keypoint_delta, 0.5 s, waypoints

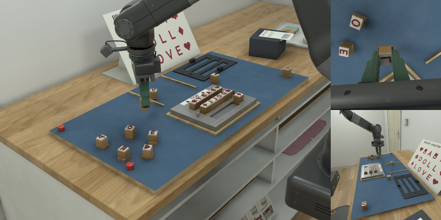R -74 509 982, 0 100 0, -17 0 98, 19. Camera 604, -2 48 87, 100 4 0

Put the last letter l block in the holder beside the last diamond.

R589487526479501522519501476
